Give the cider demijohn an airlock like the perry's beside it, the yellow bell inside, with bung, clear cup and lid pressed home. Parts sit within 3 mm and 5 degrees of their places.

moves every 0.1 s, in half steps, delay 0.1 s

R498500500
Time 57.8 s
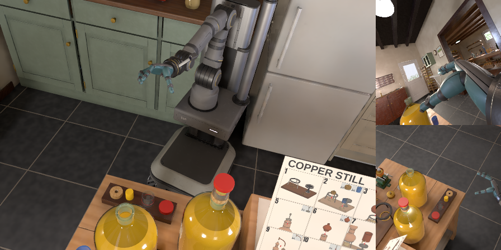C544 R490649440505513401409459490081t513490603i518589604m503590605e549643555

R498496500
R498488500e500488500
R498476500e500476500
R498464500e500460500
R498450500e500450500
R498438498e500444500
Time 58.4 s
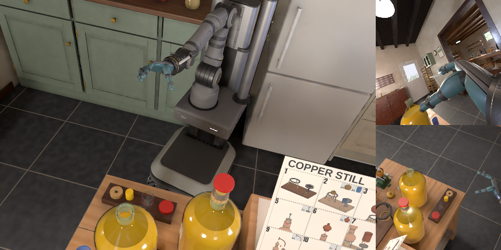C544 R490645440505513401409459490081t513490603i518589604m503590605e549638556

R498432498e500442502
R498432498e502442502
R498436500e502442502
R498440500e502442500
R498442500e500442500
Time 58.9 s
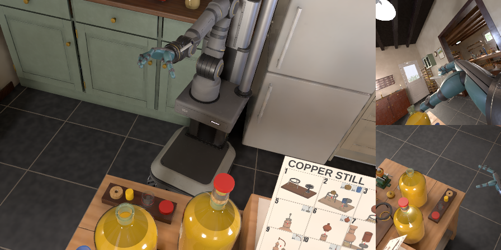C544 R490632440505513401409459490081t513490603i518589604m503590605e549626556

R498444500e500442500
R498444500e500442500
R498442500e500442500
R498442498e500442500
R498444498e500442500
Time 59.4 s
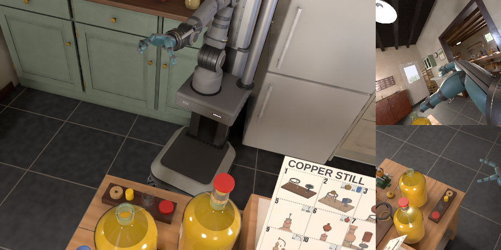C544 R490621440505513401409459490081t513490603i518589604m503590605e549615556

R498444498e500442500
R498444500e500442500
R498444500e500442500
R498442500e500442500
R498442500e500442500
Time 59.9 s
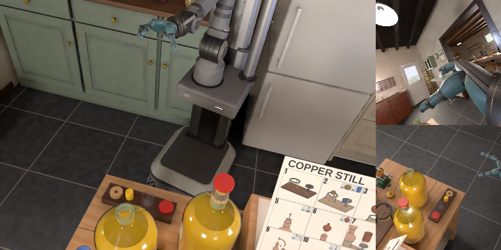C544 R490609440505513401409459490081t513490603i518589604m503590605e549603556

R498442500e500442500
R498450500e500442500
R498460498e498446498
R498474498e498462498
hold
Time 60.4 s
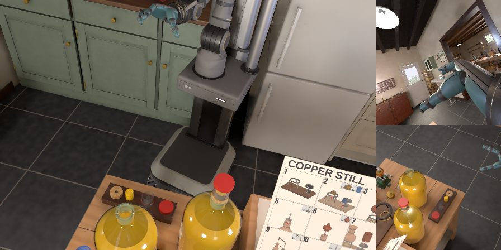C544 R490599440505513401409459490081t513490603i518589604m503590605e549593555

hold
hold
hold
B503501501
B511503506
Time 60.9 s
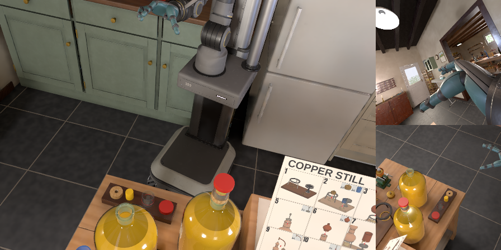C544 R490598440505513401409459490081t513490603i518589604m503590605e549592555

B524505512
B536508517
B546511522
B553513526
B559514529
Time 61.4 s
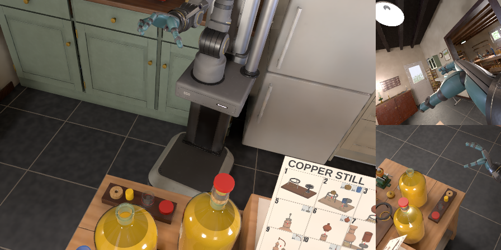C544 R494598415512513402410459484081t513490603i518589604m503590605e544592534

B562515530
B561515530
B558514529
B553513527
B546511523
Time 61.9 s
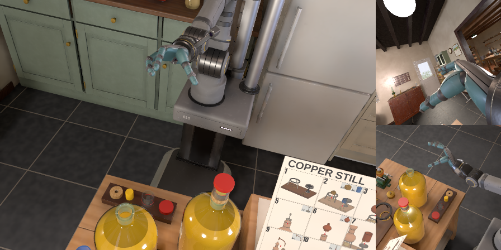C544 R503598377523513403412459474081t513490603i518589604m503590605e541592502

B536509518
B524506512
B512502506
hold
hold
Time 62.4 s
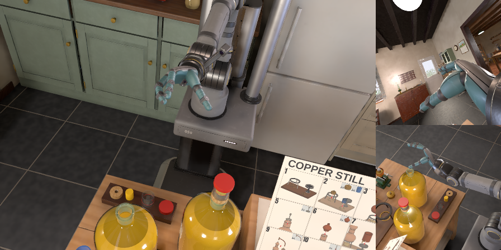C544 R508599364527513404414459471081t513490603i518589604m503590605e540592490

hold
hold
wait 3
R496502497
R490510496504502501500
R483522493510506504500
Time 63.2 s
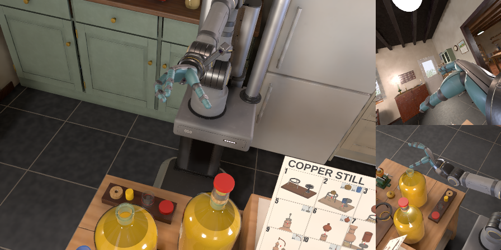C544 R508598365526513404413459471081t513490603i518589604m503590605e540592490

R471538491517510507500e496496485
R459556488525514510500e493494481
R447576488535516511500e488494474
R437596488543516513500e487494466
R431614491552516516500e486492457
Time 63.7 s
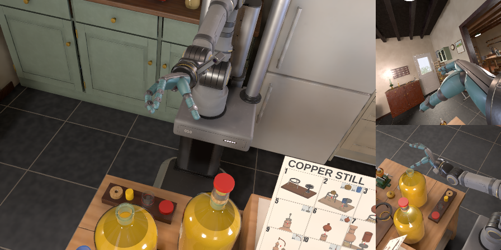C544 R501609363518528406413459471081t513490603i518589604m503590605e539591486

R428632497560514517500e485492451
R426648505568512519500e482494445
R431662516574506518500e481496440
R435672526578498516500e478498436
R444678538581490515500
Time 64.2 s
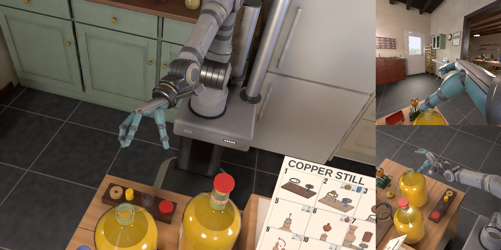C544 R487638364505566425416463461081t513490603i518589604m503590605e535590475

R452678547581482513500
R461676557580472508500
R470670562574464505500e469512424
R480662566568456502500e468518422
R486650565559448501500e469522422
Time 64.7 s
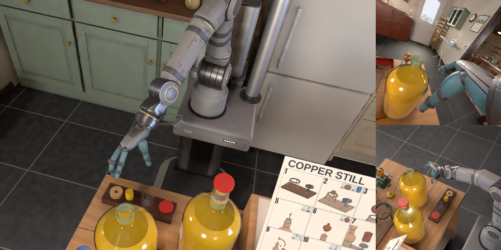C544 R479673375507595470426485435081t513490603i518589604m503590605e530591461

R490636563548442501500e468526422
R491622559538440502500e469530424
R492608553528440502500e469534428
R487596547519440505500e468536430
R482584540511442510500e470540435
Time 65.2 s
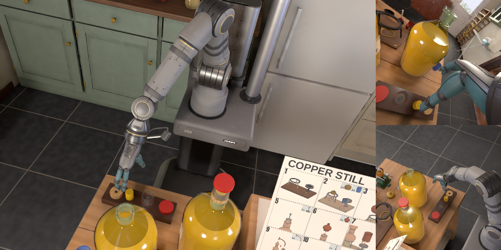C544 R477699388511599503456508411081t513490603i518589604m503590605e523597446

R474574534502444514500e471540439
R469566532497446518500e472542445
R463556527494450523500e473542449
R458548524492454527500e474542456
R456542520489458531500e478540460
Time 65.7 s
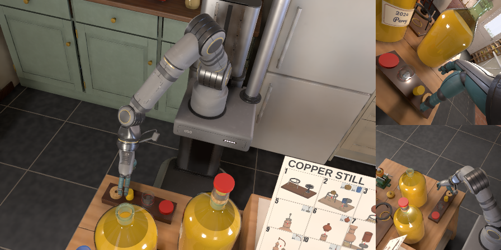C544 R471713395499600507490506401081t513490603i518589604m503590605e518605435

R455536519489464531500e479538464
R457530518491468531500e483536469
R459522514491472531500e486532476
R464518513493476529500e489526480
R468512509494482525500e490522484
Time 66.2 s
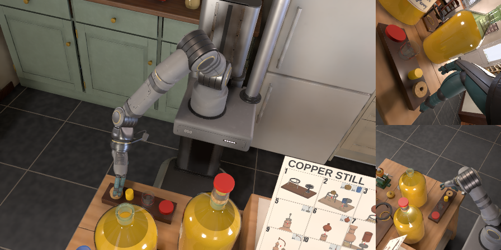C544 R462719398478597497513500401081t513490603i518589604m503590605e514612429

R474508508497486520500e494516487
R483506505
hold
R496502501499498504500
hold
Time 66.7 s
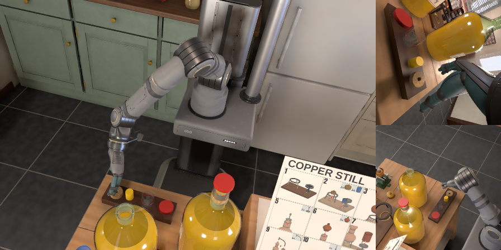C544 R458721399468594493521500402081t513490603i518589604m503590605e513614428

hold
hold
hold
R507504497t500504501i500496501m500496500
R513508492500500498500t500510501i500490501m500490500
R518514491t500511501i500488501m500488500
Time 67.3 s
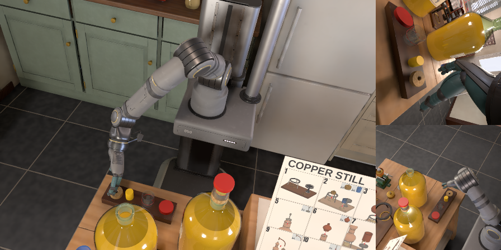C544 R459721399467594493521500402078t513494604i518584605m503585605e514614427

R516518490t500506500i500495500m500494500
R513524492t500504500i500496500m500495500
R509526493500498498500t500504500m500498500
R505528497t501518500i500489500m500494500
R502528498t500505500i500498500m500498500
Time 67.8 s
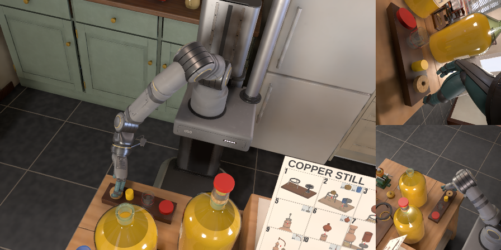C544 R461726398468595493522500402057t513506605i518574606m503576605e513617425

R500528500500500500500t500497500i500502500
R500528500m500501500
R500528500m500501500
R500526500
R500522500
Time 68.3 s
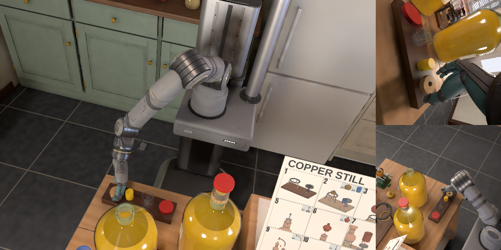C544 R461731397468595493522500402060t513503605i518575606m503575605e511621423

R500518500
R500512500
R500508500
hold
hold
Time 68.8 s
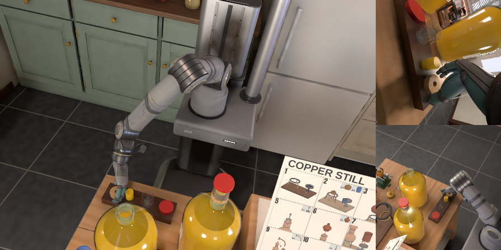C544 R461734398468595493522500402060t513503605i518575606m503575605e511623422

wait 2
Rt500503500i500497500m500495500
hold
Rt500503500i500497500m500495500
Rt500503500i500497500m500495500
Rt500503500i500497500m500495500
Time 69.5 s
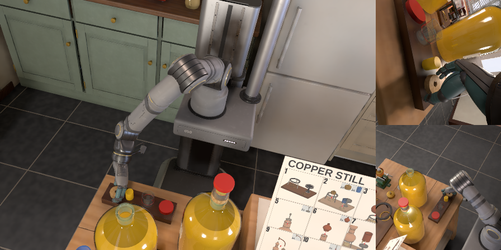C544 R461734398468595493522500402053t513506605i518572606m504570605e511624422

Rt500503500i500496500m500495500
Rt500503500i500496500m500495500
Rt500503500i500496500m500495500
Rt500504500i500495500m500495500
Rt500504500i500495500m500495500
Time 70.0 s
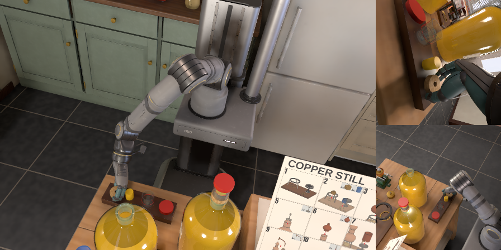C544 R461734398468595493522500402042t513510605i518567606m504563605e511624422

Rt500499500i500494500m500500499
Ri500496500
Rt500506499i500496499m500497499
Rt500512499i500494499m500495500
Rt500509499i500496499m500497500
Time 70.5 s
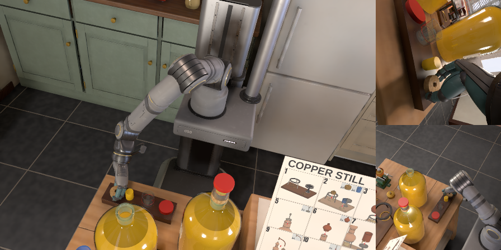C544 R461734397468595493522500402039t513511605i518563606m503561605e511624422

Rt500509499i500495499m500497499
R500492500t500510499i500494499m500496499
R500478500
R500462500
R500452500
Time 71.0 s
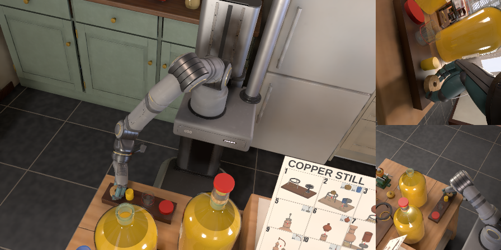C544 R461732397468595493522500402038t513511605i518563606m503561605e511621423

R500440498
R501424494500498500500t501511499i499493499
R504406486500496500500
R508388477500492500500
R511376467500488500500
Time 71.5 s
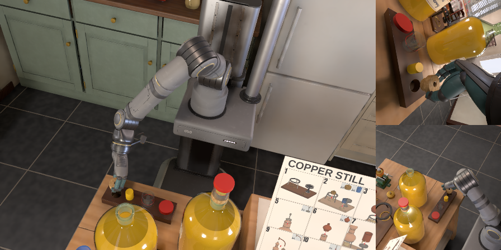C544 R462716396468595492524500403038t513511605i517563606m503561605e517610430

R515370458500486500500
R518370448500484500500
R519374440500482500500
R523378431500482500500
R526382425500480500500
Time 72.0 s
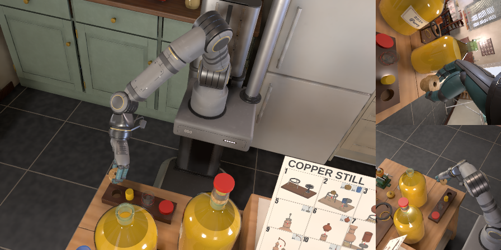C544 R465693387469594489533500406038t513511605i517563606m503561605e524601439

R527384419500480500500e528490512
R529388415500480500500
R530394410500480500500
R533398406500482500500
R535404402500482500500
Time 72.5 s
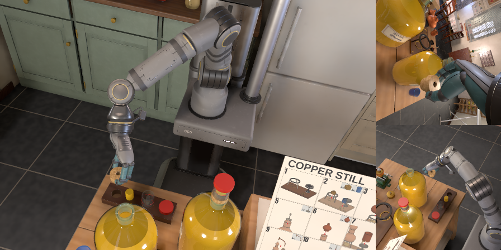C544 R471669368471594485547500412038t513511605i517563606m503561605e530599441

R536412396500484500500
R538424397500486500500
R536442400500488500500t500512498m500495498
R531464418t500513498i500492498
R519486440t500514498i500491498
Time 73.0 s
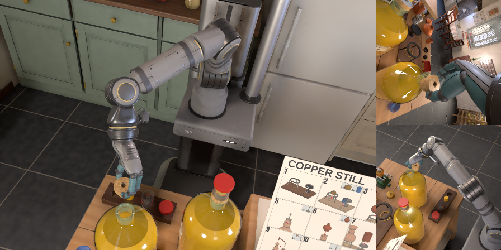C544 R479655349472595483555501416037t513512605i517563605m503560605e529604433

R512498463
R505504481m501495499
hold
R501502496
hold
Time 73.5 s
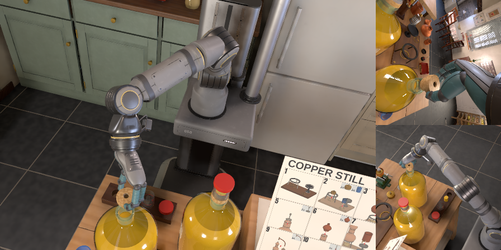C544 R480655344473595482555500417037t513512605i518562605m504560605e529606430

hold
hold
R496506497498498500500
R493514495498498502500
R493524495495500503500
R495528495495500505500
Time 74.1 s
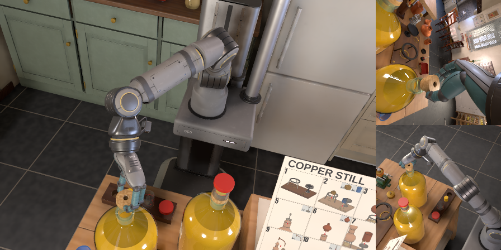C544 R480657343472594481556500417037t513512605i518562605m504560605e528607430

R496530497e509502495
R498528500
R498528500
R500528500
R500528500
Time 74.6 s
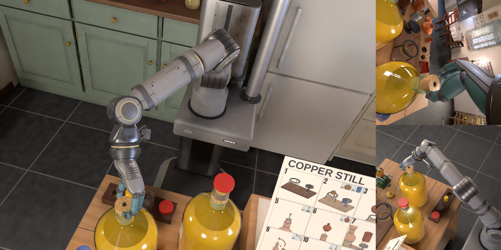C544 R479663343470593479556499417037t513512605i518562605m504560605e529607429

R500526500
R500518500
hold
hold
hold
